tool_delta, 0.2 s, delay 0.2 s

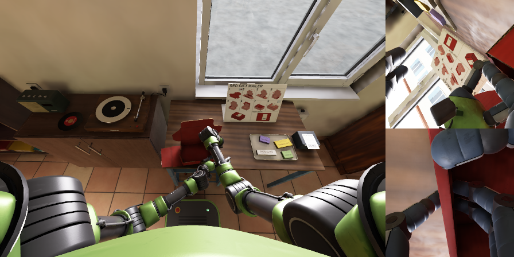R 150 907 398, 0 100 1, -99 0 -14, 5, tips 0 -12 145, 12 11 145, -12 10 145. L 175 833 311, 80 29 53, -58 61 54, 89, tips 0 49 147, 12 -58 147, -12 -57 147. Base. Head 0 58. Camera 946, 0 85 53, 100 0 0

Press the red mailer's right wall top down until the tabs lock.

R500500500500500500495t500507497i500496499m500492497 L511508500500503496530t500530493i500500500m500500500 B500500500
